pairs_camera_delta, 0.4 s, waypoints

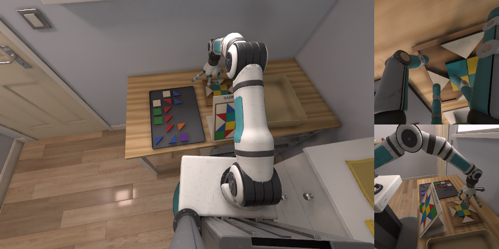R 153 -294 1006, 1 46 89, 38 82 -42, 58, tips 0 -37 147, 111 -36 131, 22 30 146, -22 30 147, -111 -36 131. Base. Camera 818, 0 -46 -89

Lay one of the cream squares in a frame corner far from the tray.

position x=-112 y=+41 z=-27 rotation rx=-0.4 ry=-11.5 rz=-21.9 grip=+1 thumb thumb_x=+0 thumb_y=+1 thumb_z=+0 index index_x=+1 index_y=+0 index_z=-1 middle middle_x=+0 middle_y=+0 middle_z=+0 ring ring_x=+0 ring_y=+1 ring_z=+0 little little_x=-2 little_y=+0 little_z=-2 | base forward=+0 left=+0 turn_left=+0.0
